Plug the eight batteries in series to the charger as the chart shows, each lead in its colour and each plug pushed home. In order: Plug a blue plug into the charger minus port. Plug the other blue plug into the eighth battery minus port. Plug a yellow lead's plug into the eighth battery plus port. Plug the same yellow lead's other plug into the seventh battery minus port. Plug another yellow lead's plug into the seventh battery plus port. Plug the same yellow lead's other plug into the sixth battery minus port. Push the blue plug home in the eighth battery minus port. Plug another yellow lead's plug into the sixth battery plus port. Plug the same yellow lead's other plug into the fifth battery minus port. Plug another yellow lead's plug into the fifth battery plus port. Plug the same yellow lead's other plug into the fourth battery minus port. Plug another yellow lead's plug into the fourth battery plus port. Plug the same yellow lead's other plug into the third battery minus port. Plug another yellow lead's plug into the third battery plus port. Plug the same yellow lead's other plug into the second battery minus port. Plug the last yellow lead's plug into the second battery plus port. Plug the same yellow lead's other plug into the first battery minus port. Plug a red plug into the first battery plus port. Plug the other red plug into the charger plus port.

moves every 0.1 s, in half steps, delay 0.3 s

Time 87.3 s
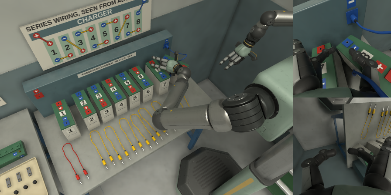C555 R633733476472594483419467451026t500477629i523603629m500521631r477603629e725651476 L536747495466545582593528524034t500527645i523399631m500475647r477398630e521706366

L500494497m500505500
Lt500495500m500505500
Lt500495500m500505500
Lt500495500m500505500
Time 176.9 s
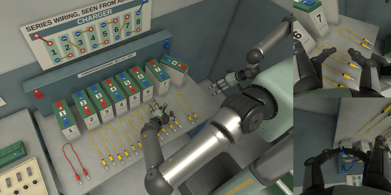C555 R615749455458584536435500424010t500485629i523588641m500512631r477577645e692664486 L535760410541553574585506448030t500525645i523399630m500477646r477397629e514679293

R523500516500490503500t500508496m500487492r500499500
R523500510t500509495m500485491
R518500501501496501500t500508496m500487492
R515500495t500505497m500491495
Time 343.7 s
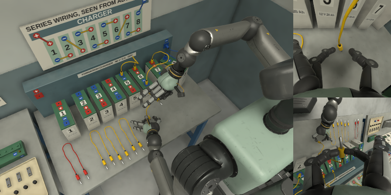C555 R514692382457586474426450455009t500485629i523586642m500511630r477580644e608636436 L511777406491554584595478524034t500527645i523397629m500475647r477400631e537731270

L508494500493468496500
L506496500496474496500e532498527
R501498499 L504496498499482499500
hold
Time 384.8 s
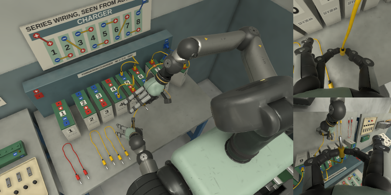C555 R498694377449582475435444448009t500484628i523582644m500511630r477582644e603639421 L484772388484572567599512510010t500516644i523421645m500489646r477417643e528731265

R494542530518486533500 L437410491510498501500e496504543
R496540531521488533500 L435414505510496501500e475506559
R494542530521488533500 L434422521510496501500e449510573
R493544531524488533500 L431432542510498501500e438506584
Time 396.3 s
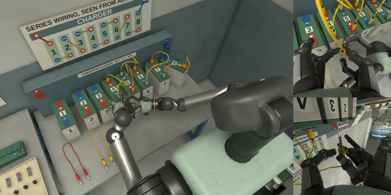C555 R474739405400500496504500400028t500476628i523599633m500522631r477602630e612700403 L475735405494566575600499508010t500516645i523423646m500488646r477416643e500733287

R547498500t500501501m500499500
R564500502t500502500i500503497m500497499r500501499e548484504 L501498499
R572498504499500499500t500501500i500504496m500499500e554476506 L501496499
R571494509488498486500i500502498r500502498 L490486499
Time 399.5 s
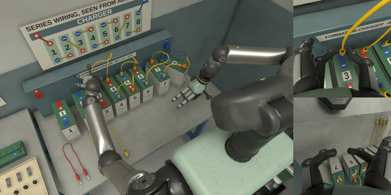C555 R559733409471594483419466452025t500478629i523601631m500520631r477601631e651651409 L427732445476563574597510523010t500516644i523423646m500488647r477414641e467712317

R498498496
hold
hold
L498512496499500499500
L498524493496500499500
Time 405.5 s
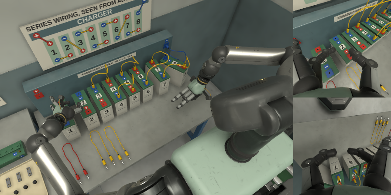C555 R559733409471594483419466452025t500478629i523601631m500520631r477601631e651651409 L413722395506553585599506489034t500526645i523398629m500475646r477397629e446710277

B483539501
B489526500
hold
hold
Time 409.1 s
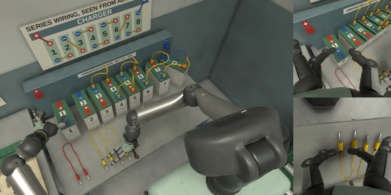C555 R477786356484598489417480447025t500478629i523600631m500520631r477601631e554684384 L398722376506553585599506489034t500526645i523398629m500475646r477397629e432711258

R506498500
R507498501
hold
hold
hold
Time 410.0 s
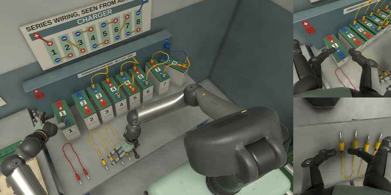C555 R478786356483598489417480447025t500478629i523600631m500520631r477601631e554684384 L398722375506553585599506489034t500526645i523398629m500475646r477397629e432711258

R501520499e491504492
R501516499
R501510499
R503504500
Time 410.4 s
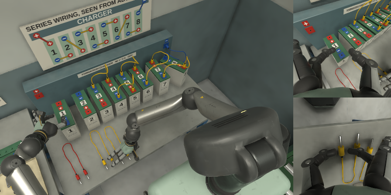C555 R477792355484598489417480447025t500478629i523600631m500520631r477601631e553687382 L398722375506553585599506489034t500526645i523398629m500475646r477397629e432711258

Rt500500501
hold
Rt500500502
R503500500t500499502
R501498499t500501502i500502498m500498500r500502498
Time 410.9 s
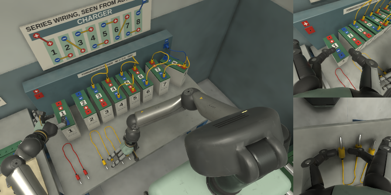C555 R477793355484598490417481447024t500478628i523600631m500520631r477601631e552687381 L398722375506553585599506489034t500526645i523398629m500475646r477397629e432710258

R501498499t500504501m500495500
R503498500
Rt500504500m500495500
Rt500503500m500495500
Rt500503500m500495500
Rt500503500m500495500
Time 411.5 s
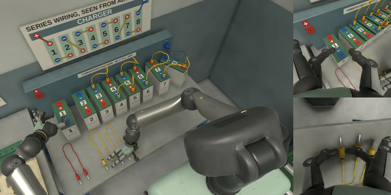C555 R477793355484598490417481447017t500481629i523600632m500516631r477600631e552687381 L398722376506553585599506489034t500526645i523398629m500475646r477397629e432710258

Rt500500499m500498499
Rt500503497i500500499m500492495r500500499
Rt500507495i500497502m500487492r500497503
Rt500508495i500495504m500486492r500494505
Rt500510495i500495504m500486492r500494505
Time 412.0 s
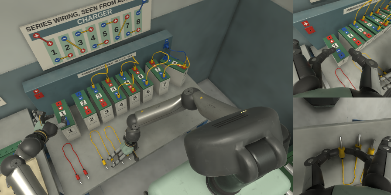C555 R477793355483598489417480447012t500483629i523600632m500513631r477600631e552687381 L398722375506553585599506489034t500526645i523398629m500475646r477397629e432710257

Ri500496503m500487493r500494505
Rr500495504
Ri500498501m500486492
Ri500498501r500497502
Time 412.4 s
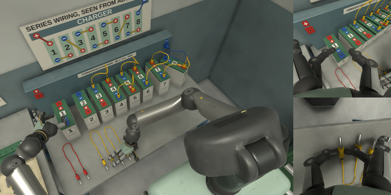C555 R477793355483598489417480447009t500484628i523592638m500511630r477595636e552687381 L398722376506553585599506489034t500526645i523398629m500475646r477397629e432710257

R503496500
R503478500i500497502
R501456499i500496503 L506500497
R501440499 L521510492
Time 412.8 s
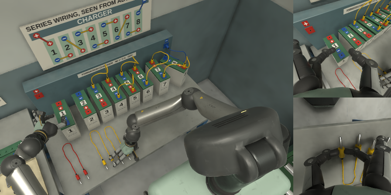C555 R477793355483598489417480447009t500485628i523589640m500511630r477591639e552687381 L398722375506553585599506489034t500526645i523398629m500475646r477397629e432710257

R506430497499500501500i500499500r500498501 L542524484500502500500
R510416495496500504500i500502498 L561538478
R512406492495500509500e531460534 L574548473500502500500
R512398492492502512500r500497501e534456534 L580552470500504500500
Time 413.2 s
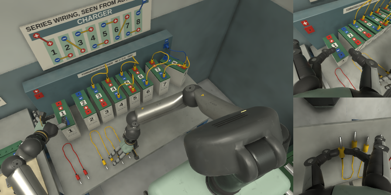C555 R477785355483598489417480447009t500485628i523586642m500511630r477589640e554684384 L399723375506553585599506489034t500526645i523398629m500475646r477397629e433711256

R514392491492502512500 L580554470
R512388490492500512500r500496502 L580556470500504503500
R512390490492500512500r500495503 L580556470
R514392491492502512500 L580554470500502500500
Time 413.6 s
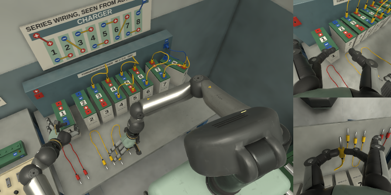C555 R479766354477596486418473449009t500485628i523583643m500511630r477586641e561675391 L414733369508553585599506487034t500526645i523398629m500475646r477397629e443719248

R514392491492502512500 L580554470500504500500
R514390491492500512500e535452518 L580554470
R511392491492500512500e532450516 L578554471500502500500
R511394491493500510500 L580556470500504500500
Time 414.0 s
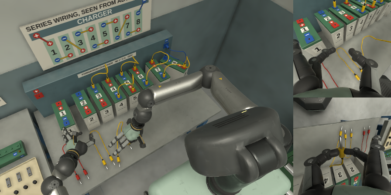C555 R481742352468593481421463451009t500485628i523583643m500511630r477581644e570667397 L431745363509553584599506485034t500526645i523398629m500475646r477397629e457725238

R511400494493500510500 L580554470
R508416494493500507500e520454508 L577552470500502500500
R507430495e513438504 L572550472500502500500
R503436497499500501500e506444503 L559540478
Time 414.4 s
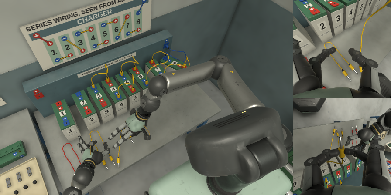C555 R483718350460589477424454454009t500485628i523583643m500511630r477580645e576656400 L448757356511553584598507483034t500526645i523398629m500475646r477397629e472728228

R501438499e501454499 L542528484500502500500
R501440499 L522514491
R501440499e501452496 L508504497
R503448503e505450494
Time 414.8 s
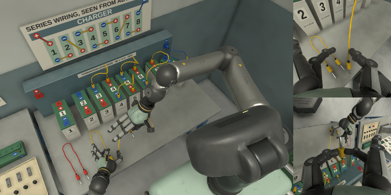C555 R484702350457587474426450455009t500485628i523583643m500511630r477580645e580645401 L463767351512553584598506481034t500526645i523398629m500475646r477397629e485727222

R503460508e511460497
R504484520
R507508525
R506512520
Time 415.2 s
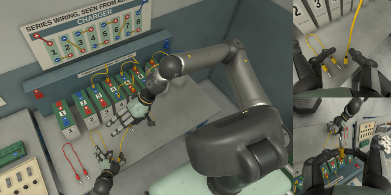C555 R484689350457587474426450455009t500485628i523583643m500511630r477580645e581633400 L465769350513553584598506481034t500526645i523398629m500475646r477397629e488727221

hold
R501500499
hold
hold
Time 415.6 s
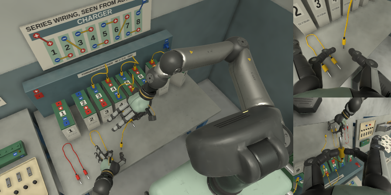C555 R485689355457587474426450455009t500485628i523583643m500511630r477580645e583634401 L465769350513553584598506481034t500526645i523398629m500475646r477397629e487727221

hold
R501498499
R500498497
hold
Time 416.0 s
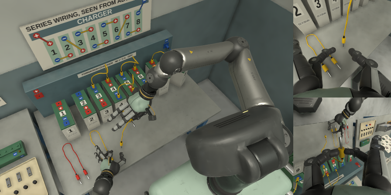C555 R485690355457587474426450455009t500485628i523583643m500511630r477580645e584634401 L465769350513553584598506481034t500526645i523398629m500475646r477397629e488727221

hold
hold
Le507504507
Le529510519
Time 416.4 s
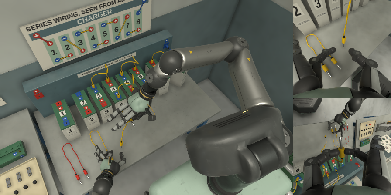C555 R485690354457587474426450455009t500485628i523583643m500511630r477580645e583634401 L465769350513553584598506481034t500526645i523398629m500475646r477397629e487727221

Le546512529
Le549512535
L503500497e548510536
R501498499 L511500491496500502500e543504527
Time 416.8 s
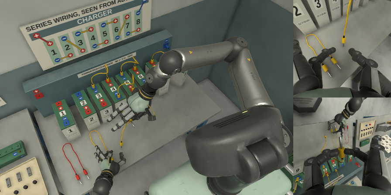C555 R485690354457587474426450455009t500485628i523583643m500511630r477580645e583634401 L465769350513553584598506481034t500526645i523398629m500475646r477397629e490728222

R501492499 L529498480486500503500e538496506
R503488497 L543496474473498505500
R503488497 L553494475465496508500
R503488497 L545492493461496510500
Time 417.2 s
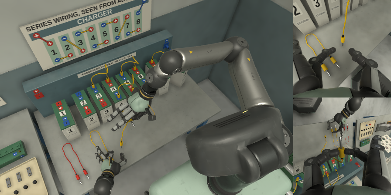C555 R485689355457587474426450455009t500485628i523583643m500511630r477580645e583634401 L467769349513555582598507481034t500526645i523398629m500475646r477397629e501730228

R501488499 L524492525458498510500
R500490500 L499494557456496509500
L483494577456496509500
L478496583459498509500
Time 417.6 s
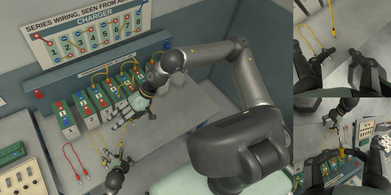C555 R485687354457587474426450455009t500485628i523583643m500511630r477580645e583633401 L476768345507575566598508481034t500527645i523398629m500475646r477397629e508728229

L480498580462498509500
L485508563472498507500
L491522536486498503500
L496528513
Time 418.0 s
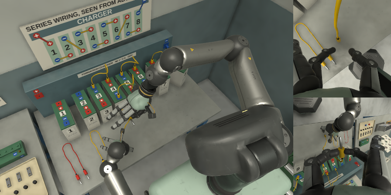C555 R485686355457587474426450455009t500485628i523583643m500511630r477580645e583632400 L473768361500592540598508481034t500526645i523398629m500475646r477397629e502733257

L499516501
hold
hold
hold
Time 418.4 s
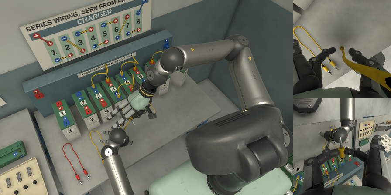C555 R485686355457587474426450455009t500485628i523583643m500511630r477580645e583632400 L471773368498595530598508481034t500526645i523398629m500475646r477397629e492733269

hold
hold
L498496496
hold
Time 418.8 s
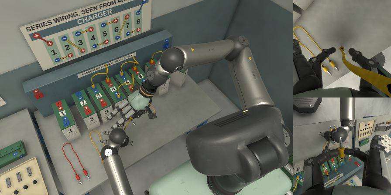C555 R485686355457587474426450455009t500485628i523583643m500511630r477580645e583632400 L471773369498595531598508481034t500526645i523398629m500475646r477397629e491733268

hold
hold
R501504499 L498500493508500500500
R500508497 L498500487520502499500
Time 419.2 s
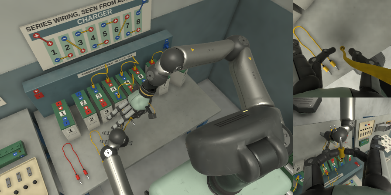C555 R485686355457587474426450455009t500485628i523583643m500511630r477580645e583632400 L471773368498595531598508481034t500526645i523398629m500475646r477397629e492733268

L496500480527502498500
L496500477531502496500
L498500479534502496500e448496403
L498502479535504497500
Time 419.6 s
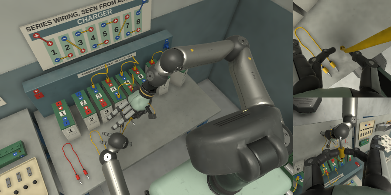C555 R485687355457587474426450455009t500485628i523583643m500511630r477580645e583633401 L471773367499592539598510481034t500526645i523398629m500475646r477397629e490733263

L498502479535504497500
L499502480534502496500
L498500485528502496500
L498500487521500498500
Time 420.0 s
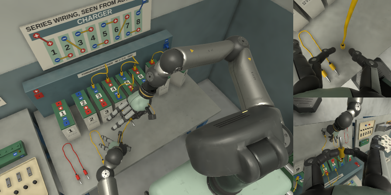C555 R485687354457587474426450455009t500485628i523583643m500511630r477580645e583633401 L470773363502580560598511481034t500526645i523398629m500475646r477397629e481733244

L498500493511500500500
hold
hold
hold
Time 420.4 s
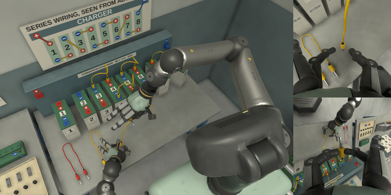C555 R485687354457587474426450455009t500485628i523583643m500511630r477580645e583633401 L470774360505567574598512483034t500526645i523398629m500475646r477397629e481730231

hold
hold
L503498497
hold
hold
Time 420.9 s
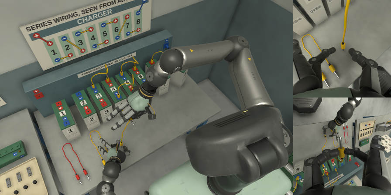C555 R485687354457587474426450455009t500485628i523583643m500511630r477580645e583633401 L469774361505567574598512483034t500526645i523398629m500475646r477397629e481730230

hold
L503506511499500499500
L504514523497498494500
L504518525495498493500
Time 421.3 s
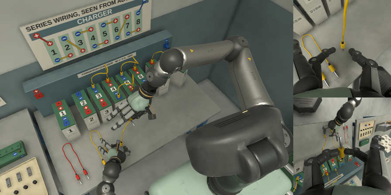C555 R485687354457587474426450455009t500485628i523583643m500511630r477580645e583633401 L470773360505567574598512483034t500526645i523398629m500475646r477397629e481730230

L502518524494500495500
L502518521
L503516517
R503498497 L503508508
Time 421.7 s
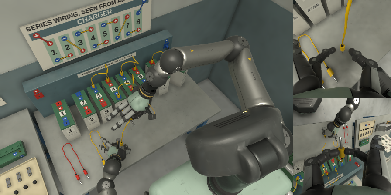C555 R485687354457587474426450455009t500485628i523583643m500511630r477580645e583633401 L470776364506568573598509483034t500526645i523398629m500475646r477397629e481731235

hold
hold
Lt500498500m500501500
Lt500495500m500504500
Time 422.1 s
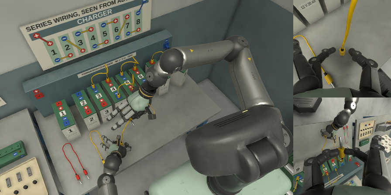C555 R485687354457587474426450455009t500485628i523583643m500511630r477580645e583633401 L470780368507570572598508483034t500526645i523398629m500475646r477397629e481732239

hold
Lt500495500m500504500
Lt500495500m500504500
Lt500495500m500504500
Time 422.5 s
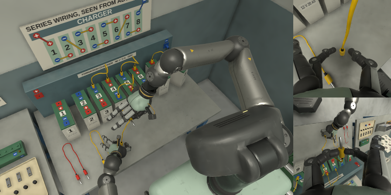C555 R485687354457587474426450455009t500485628i523583643m500511630r477580645e583633401 L470780368507570572598508483030t500524645i523398629m500477646r477397629e481732239

Lt500495500m500504500
Lt500495500m500504500
Lt500495500m500504500
Lt500495500m500504500
Lt500499500m500501500
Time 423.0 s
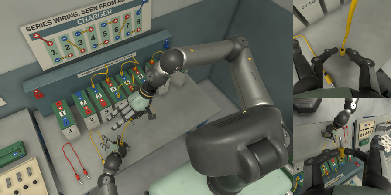C555 R485687354457587474426450455009t500485628i523583643m500511630r477580645e583633401 L470780368507570572598508483019t500518645i523398629m500482646r477397629e481732239

Lt500492497i500502502m500513495r500503502
Lt500484492i500506505m500525487r500506505
Lt500478488m500533481r500506505
Li500506505r500506505
